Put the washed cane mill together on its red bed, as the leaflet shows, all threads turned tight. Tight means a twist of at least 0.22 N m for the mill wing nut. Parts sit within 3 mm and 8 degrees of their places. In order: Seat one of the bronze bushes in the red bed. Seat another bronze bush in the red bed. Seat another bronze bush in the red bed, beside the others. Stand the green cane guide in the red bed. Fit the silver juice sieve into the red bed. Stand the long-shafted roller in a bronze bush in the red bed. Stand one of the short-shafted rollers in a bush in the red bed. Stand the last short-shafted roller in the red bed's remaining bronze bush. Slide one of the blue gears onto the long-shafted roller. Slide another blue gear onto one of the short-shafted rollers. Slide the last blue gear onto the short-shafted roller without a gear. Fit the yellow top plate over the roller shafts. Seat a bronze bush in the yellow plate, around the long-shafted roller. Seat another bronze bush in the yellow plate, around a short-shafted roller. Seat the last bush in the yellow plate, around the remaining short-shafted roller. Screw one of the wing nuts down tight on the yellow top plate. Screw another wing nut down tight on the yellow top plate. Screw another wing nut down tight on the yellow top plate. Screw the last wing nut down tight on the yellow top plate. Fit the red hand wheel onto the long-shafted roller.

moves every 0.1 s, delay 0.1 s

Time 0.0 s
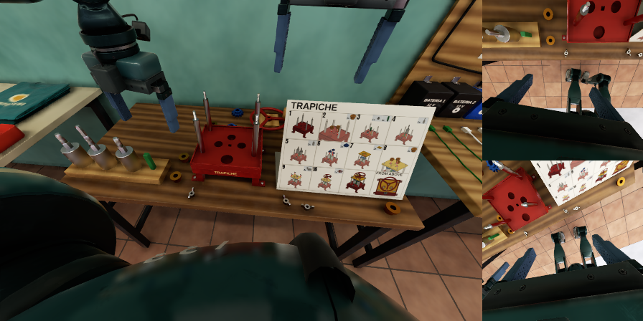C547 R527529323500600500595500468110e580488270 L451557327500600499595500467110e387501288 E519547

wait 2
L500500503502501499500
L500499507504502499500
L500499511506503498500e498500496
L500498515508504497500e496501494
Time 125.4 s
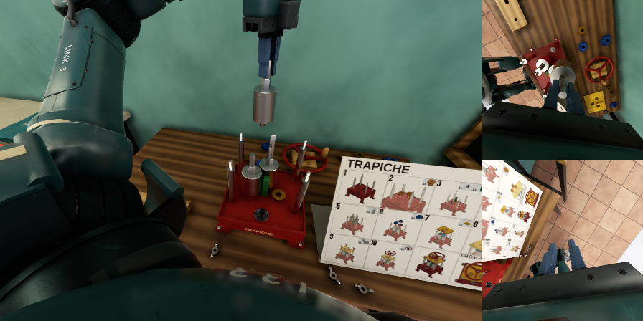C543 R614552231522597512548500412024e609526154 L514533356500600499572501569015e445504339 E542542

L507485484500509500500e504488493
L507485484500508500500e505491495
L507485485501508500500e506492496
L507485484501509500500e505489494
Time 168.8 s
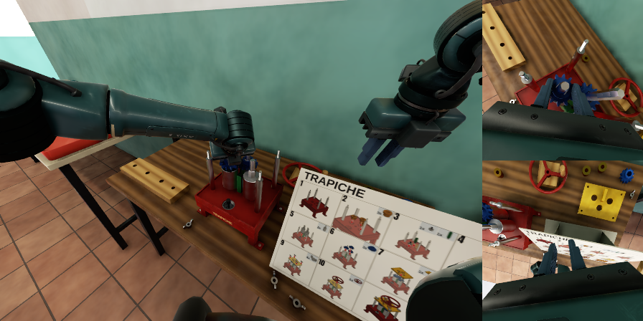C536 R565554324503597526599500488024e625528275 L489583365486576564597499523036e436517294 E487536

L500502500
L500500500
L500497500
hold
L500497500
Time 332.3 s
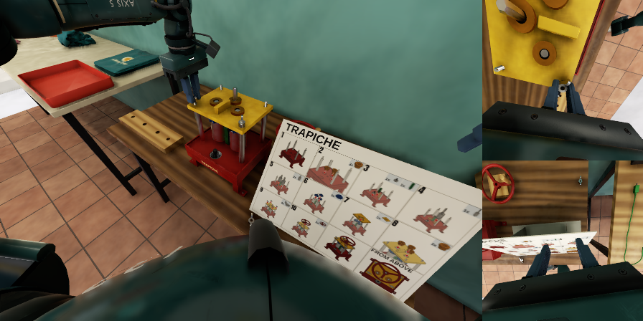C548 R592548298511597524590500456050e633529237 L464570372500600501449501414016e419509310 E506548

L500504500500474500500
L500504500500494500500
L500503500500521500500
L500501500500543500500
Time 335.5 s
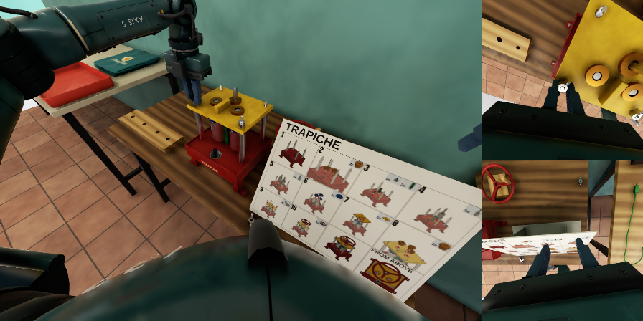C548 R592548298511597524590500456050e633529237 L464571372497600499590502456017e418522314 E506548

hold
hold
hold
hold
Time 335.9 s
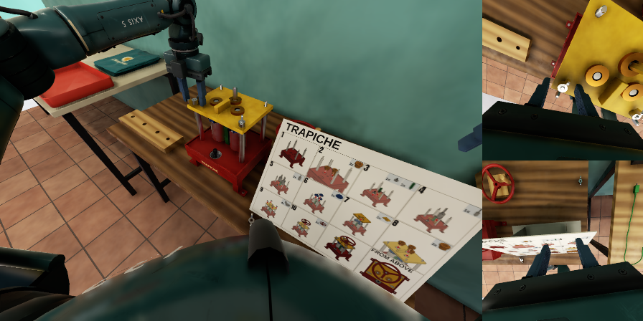C548 R592548298511597524590500456050e633529237 L464571372497600499590502456052e418522314 E506548

L500500500500496500500
L500500500500477500500e500495498
L500500500500457500500
L500500500500447500500
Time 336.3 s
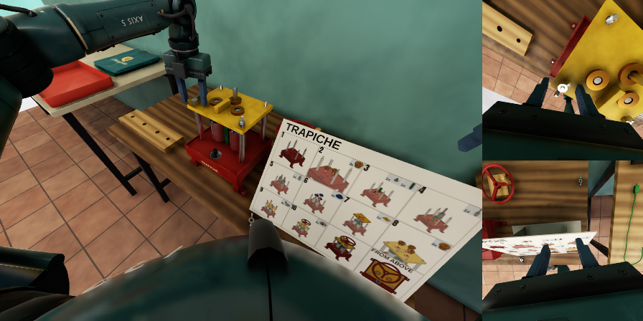C548 R592548298511597524590500456050e633529237 L464571372497600498598503478052e419521314 E506548

L500500500500444500500
L500500500500444500500
L500500500500444500500
L500500500500444500500
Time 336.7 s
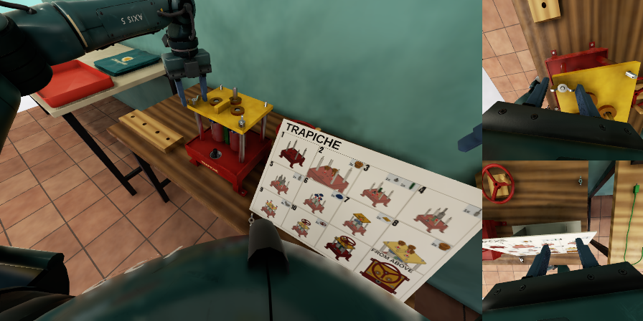C548 R592548298511597524590500456050e633529237 L464571372498600497582503557052e419520314 E506548

L500500500500444500500e499494498
L500500500500445500500
L500500500500444500500
L500500500500444500500
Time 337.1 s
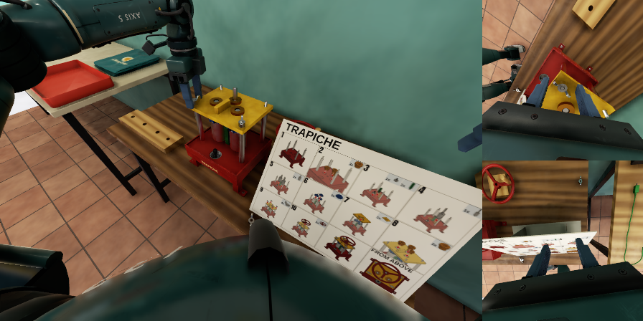C548 R592548299511597524590500456050e633529237 L464571372500600497513503599052e419518313 E506548

L500500500500445500500
L500500500500444500500
L500500500500444500500e499493497
L500500500500444500500
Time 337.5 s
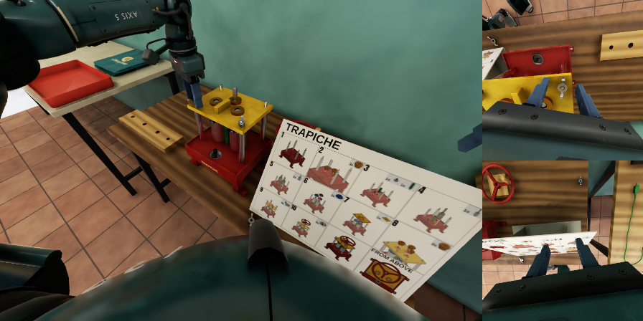C548 R592548298511597524590500456050e633529237 L464572372502600498435503576052e418517313 E506548

L500499500500445500500
L499500500500444500500
L500500500500444500500
L500500500500445500500
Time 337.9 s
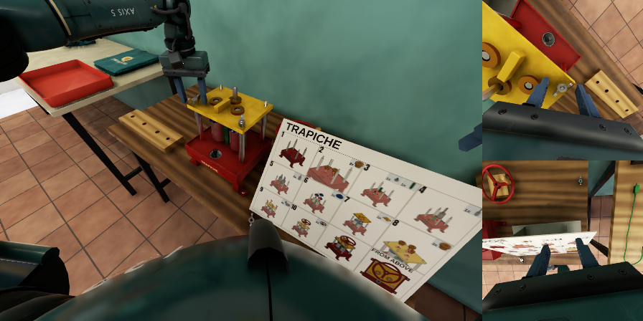C548 R592548298511597524590500456050e633529237 L464571372502600500400502504052e417514311 E506548

L500500500499444500500e503491498
L500500500499444500500
L500500500500444500500
L501501499500445500500
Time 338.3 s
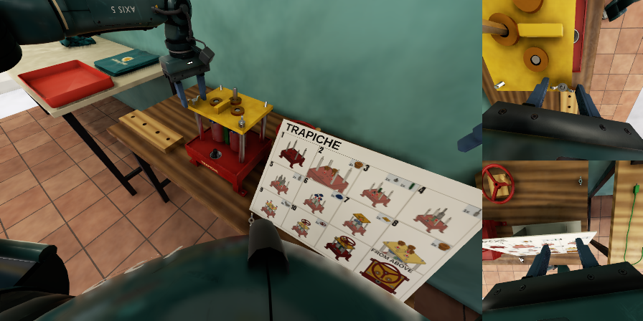C548 R592548299511597524590500456050e633529237 L464572372501600501430501429052e418511311 E506548

L500500500500444500500
L500499500500444500500
L500499500500444500500e508490498
L500500500499445500500
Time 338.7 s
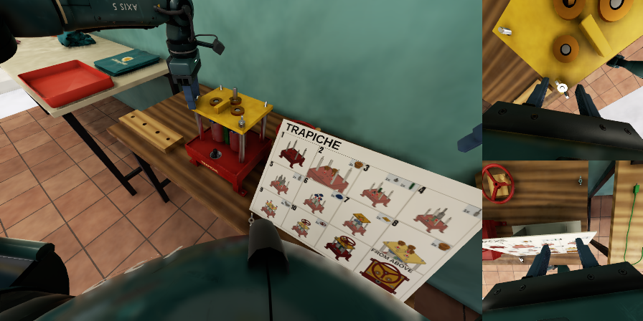C548 R592548298511597524590500456050e633529237 L464572372499600501506501400052e420509310 E506548

L500500500499448500460
L500500500500467500460
L500500500500488500460
L500500500500499500465
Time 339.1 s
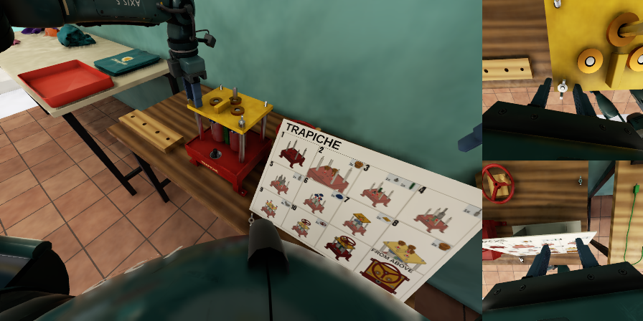C548 R592548298511597524590500456050e633529237 L464571372498600500561502421038e423506310 E506548

hold
hold
hold
hold
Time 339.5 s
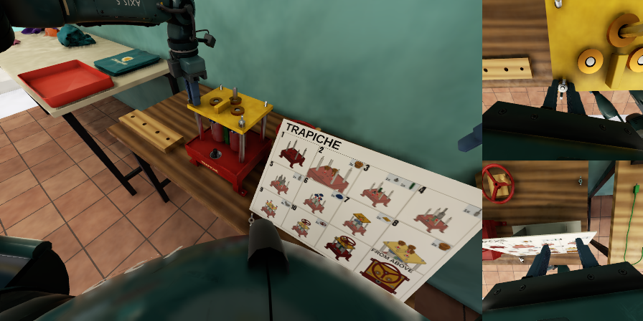C548 R592548298511597524590500456050e633529237 L464571372498600500561501421017e423506310 E506548

L500500500500503500500
L500500500500523500500
L500500500500544500500
L500500500500553500500
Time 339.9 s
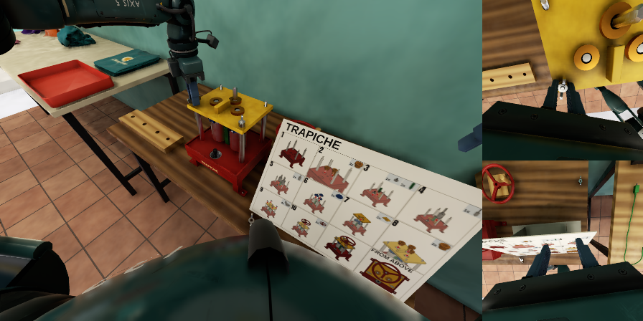C548 R592548298511597524590500456050e633529237 L464571372498600500541501409017e422506310 E506548

L500500500500555500500
L500500500501556500500
L500500500501556500500
L500500500500556500500e496504500
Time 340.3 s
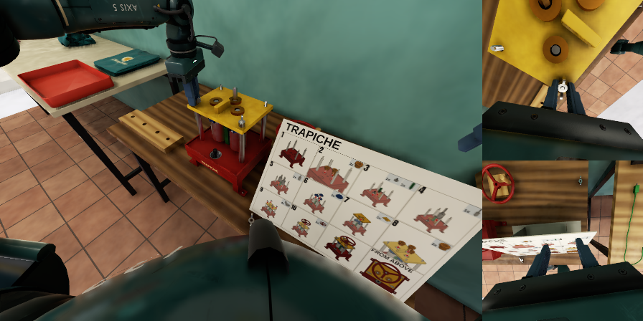C548 R592548298511597524590500456050e633529237 L464571372499600501461501408017e420510310 E506548

L500500500500556500500
L500500500500555500500
L500500500500555499500
L500500500501555499500
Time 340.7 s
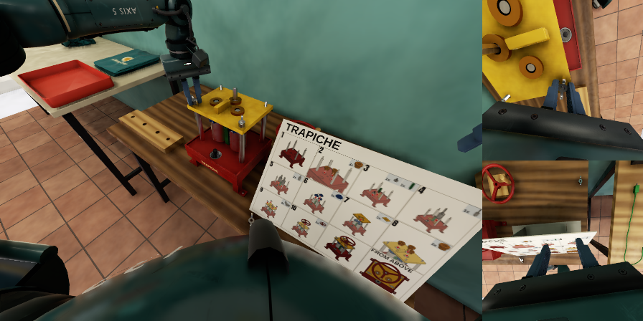C548 R592548298511597524590500456050e633529237 L464572372501600500406501466017e418512311 E506548

L500500500501556499500
L500500500500556500500
L500500500500556500500
L500500500500556499500e501503501
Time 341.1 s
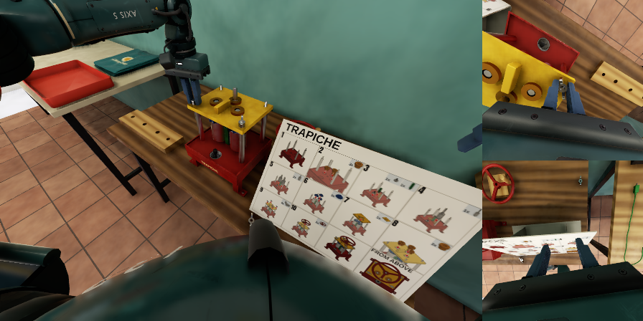C548 R592548298511597524590500456050e633529237 L464572372502600499411502546016e417516312 E506548

L500500500500556499500
L500500500500555500500
L500500500500555500500
L500500500500555499500
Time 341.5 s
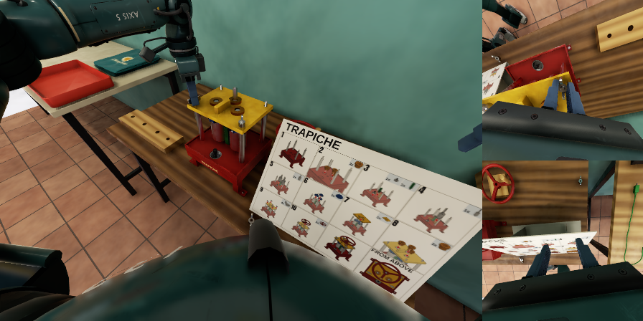C548 R592548298511597524590500456050e633529237 L464572372501600497474503596016e418517313 E506548

L500500500500556499500
L500500500500556500500
L500500500500556500500
L500500500500556500500e501500500
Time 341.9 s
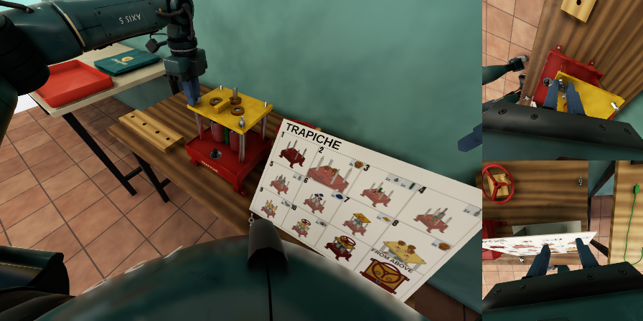C548 R592548298511597524590500456050e633529237 L464572372499600497554503584016e418520314 E506548

L500500500500556500500
L500500500500556500500
L500500500500555500500
L500500500500556500500
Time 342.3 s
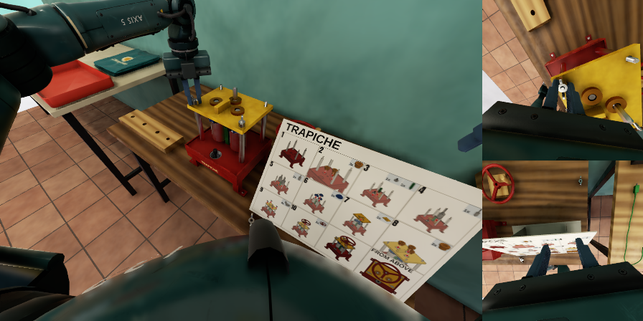C548 R592548298511597524590500456050e633529237 L464572372498600498598502517016e419521314 E506548

L500500500500552500500
L500500500500533500500
hold
hold
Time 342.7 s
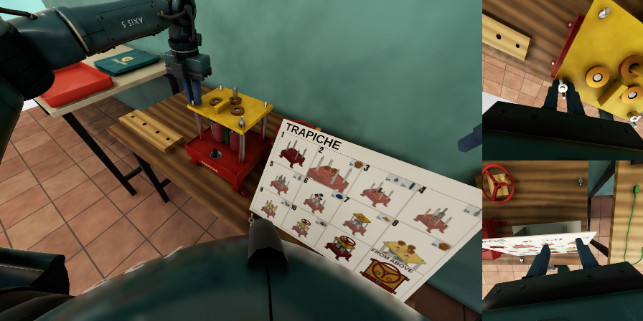C548 R592548298511597524590500456050e633529237 L464572372497600499591502459016e418522314 E506548

L500500500500500500500
L500500500500500500536
hold
hold
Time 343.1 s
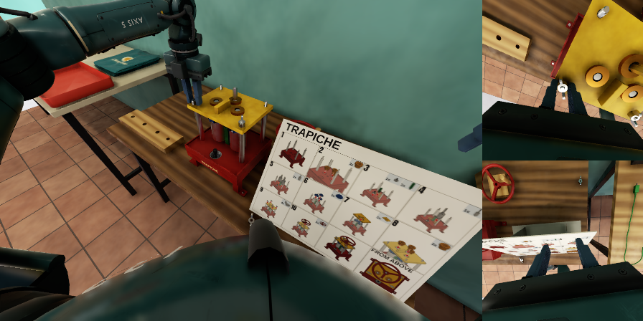C548 R592548298511597524590500456050e633529237 L464572372497600499591502458025e418522314 E506548

hold
hold
hold
L500500500500496500500
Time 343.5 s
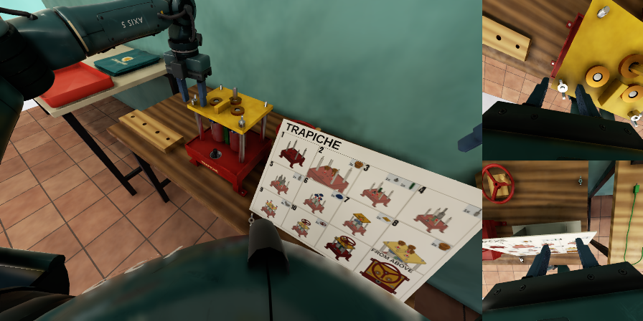C548 R592548298511597524590500456050e633529237 L464572372497600499591502458052e418522314 E506548

L500500500500478500500
L500500500500458500500e501495499
L500500500500448500500
L500500500500446500500
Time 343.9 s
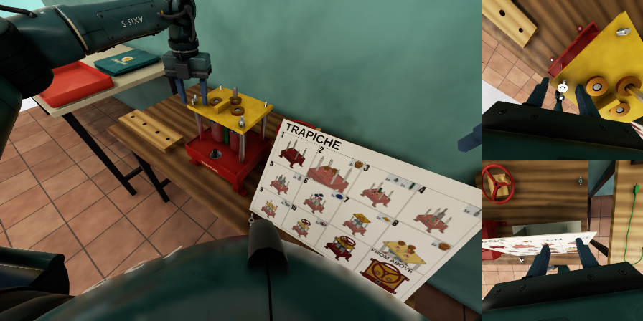C548 R592548299511597524590500456050e633529237 L464572372498600498600502499052e418521314 E506548

L500500500500446500500
L500500500500446500500
L500500500500447500500
L500500500500446500500e500496499
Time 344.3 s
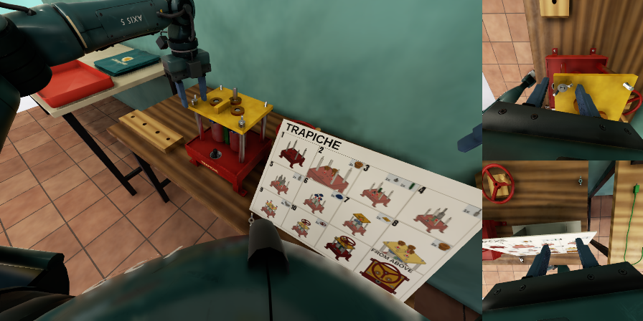C548 R592548298511597524590500456050e633529237 L464572372499600497570503571052e419520314 E506548

L500500500500446500500
L500500500500447500500
L500500500500447500500
L500500500500446500500e499493498
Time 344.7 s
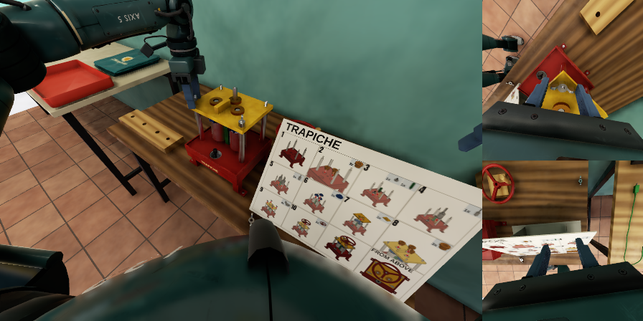C548 R592548298511597524590500456050e633529237 L464572372501600497498503600052e418519313 E506548

L500500500500446500500
L500499500500446500500
L500500500500446500500
L500500500500450500460
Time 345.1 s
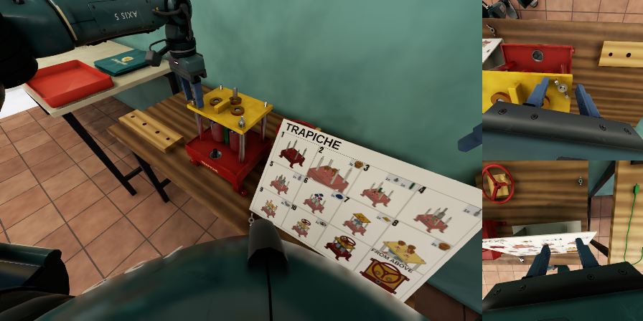C548 R592548299511597524590500456050e633529237 L464572372502600498426502567052e418517312 E506548

L500500500500469500460
L500500500500489500460
L500500500500498500465
hold
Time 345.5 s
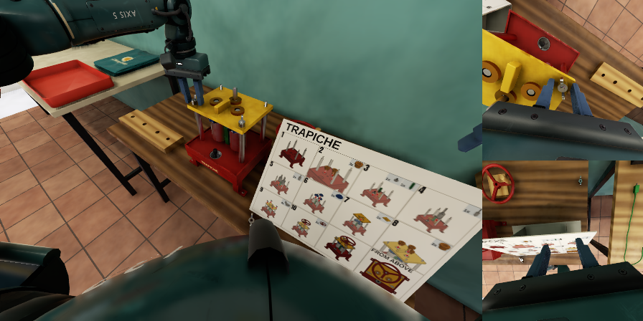C548 R592548298511597524590500456050e633529237 L464572372502600499406502535028e417516312 E506548

hold
hold
hold
L500500500500504500500
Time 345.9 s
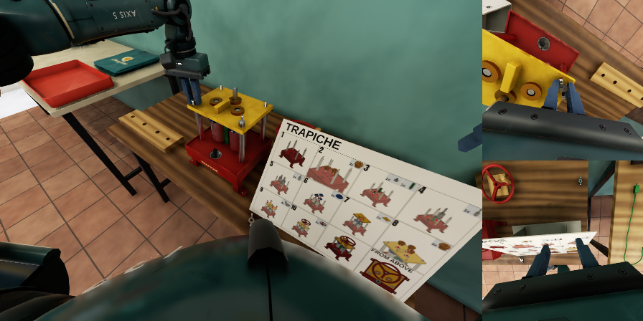C548 R592548298511597524590500456050e633529237 L464572372502600499406502535016e417516312 E506548

L500500500500523500500
L500500500500543499500
L500500500500553499500e501503501
L500500500500555500500
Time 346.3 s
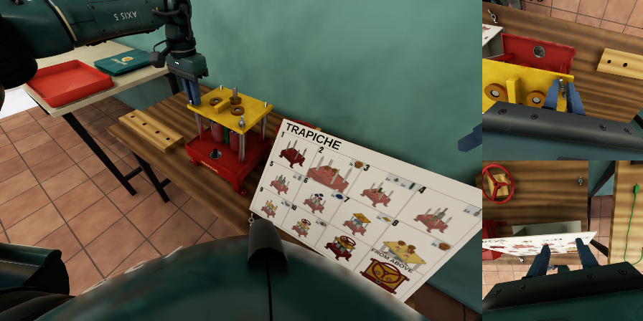C548 R592548298511597524590500456050e633529237 L464572372502600498429502571016e417517312 E506548

L500500500500555500500
L500500500500555500500
L500500500500555500500
L500500500500555500500
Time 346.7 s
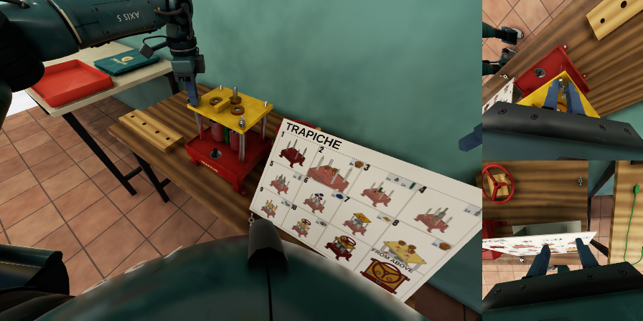C548 R592548298511597524590500456050e633529237 L464571372500600497504503600016e418518313 E506548

L500500500500556500500
L500500500500555500500e501501501
L500500500499555500500
L500500500499556500500
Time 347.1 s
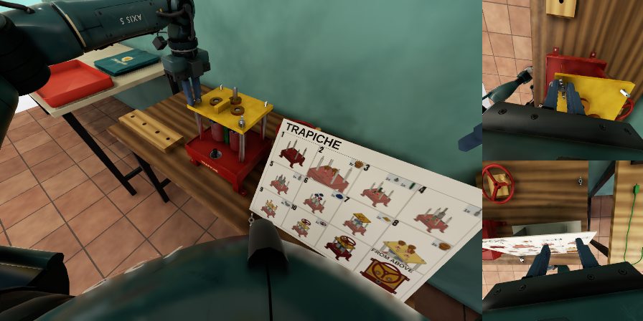C548 R592548299511597524590500456050e633529237 L464572372499600497576503565016e419520314 E506548

L500500500500555500500
L500500500500555500500
L500500500500555500500
L500500500500551500500e498500499
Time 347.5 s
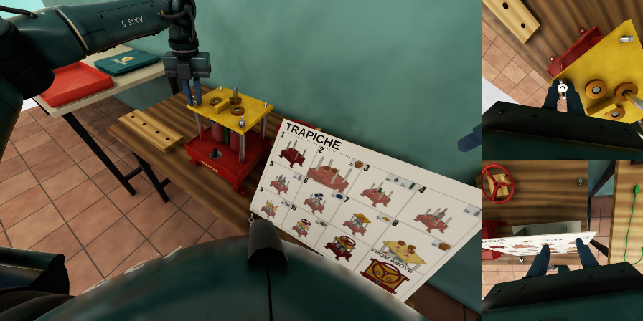C548 R592548298511597524590500456050e633529237 L464572372498600498599502489016e418522314 E506548

L500500500500533500500
hold
L500500500500502500500
hold
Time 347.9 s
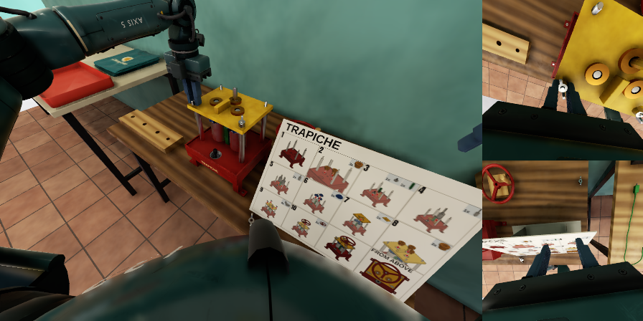C548 R592548298511597524590500456050e633529237 L464572372497600499588502452016e418522314 E506548

L500500500500500500536
hold
hold
hold
hold
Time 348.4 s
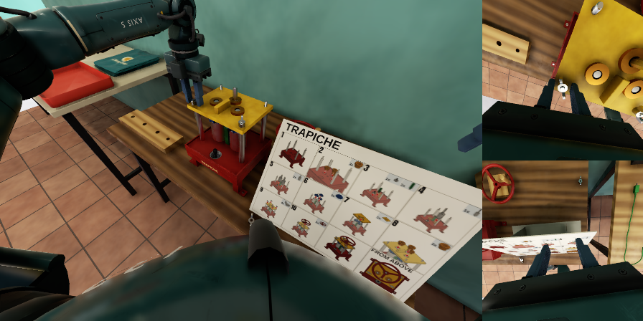C548 R592548298511597524590500456050e633529237 L464572372497600499588502452034e418522314 E506548

hold
L500500500500496500500
L500500500500477500500
L500500500500457500500
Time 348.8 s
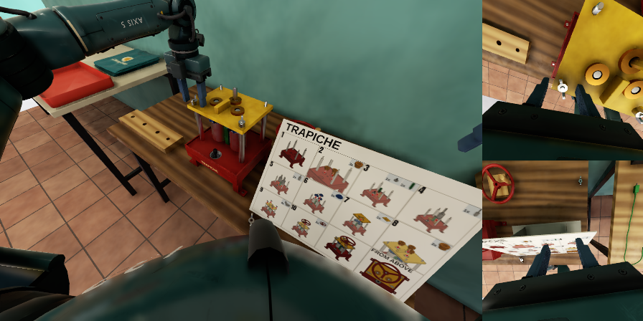C548 R592548298511597524590500456050e633529237 L464572372497600499589502454052e418522314 E506548

L500500500500447500500
L500500500500444500500
L500500500500444500500e502495500
L500500500500444500500
